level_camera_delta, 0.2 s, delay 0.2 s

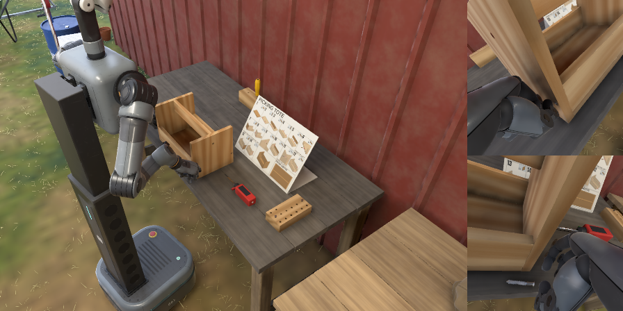R -223 1217 1259, -10 97 21, 99 8 11, 6, tips 18 30 107, 25 63 109, 6 44 75, -13 40 67. L -431 1221 1632, 4 97 -24, -98 -1 -19, 0, tips 37 -63 103, 25 -43 64, 6 -41 65, -13 -38 59. Base. Camera 2048, -1 66 76, 100 1 0

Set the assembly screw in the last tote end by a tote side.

R499531509500501500501t500500500i500500500m500500500r500500499 L500500500500500500501t500498499i500500500m500500500r500500500 B500500500
